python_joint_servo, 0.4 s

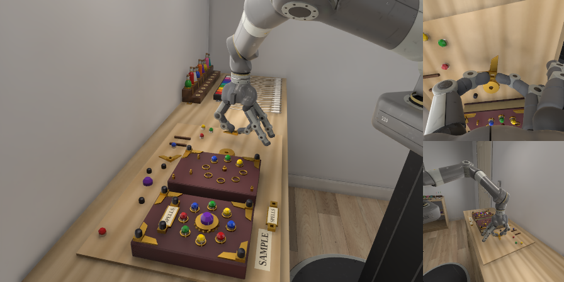R joints -3 69 -68 111 56 74 97, 398 -376 62, 0 -1 -100, -78 62 -1, 10, tips 0 -19 158, 30 113 166, 0 14 160, -30 113 167. Torso joints 797. Base. Camera 707 467 502, -22 -85 -47, -97 24 3
arm.servo_j([-0.052, 1.201, -1.190, 1.942, 0.977, 1.283, 1.694])
arm.gripper.move(0.010)
arm.move_thumb(0.000, -0.019, 0.158)
arm.move_index(0.030, 0.113, 0.166)
arm.move_middle(0.000, 0.014, 0.160)
arm.move_ring(-0.030, 0.113, 0.167)
torso.move(0.797)
base.move(0.000, 0.000, 0.000)

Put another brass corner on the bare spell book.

arm.servo_j([-0.332, 1.121, -1.257, 2.111, 0.945, 1.282, 1.742])
arm.gripper.move(0.000)
arm.move_thumb(0.000, -0.011, 0.154)
arm.move_index(0.030, 0.105, 0.172)
arm.move_middle(0.000, 0.002, 0.154)
arm.move_ring(-0.030, 0.108, 0.170)
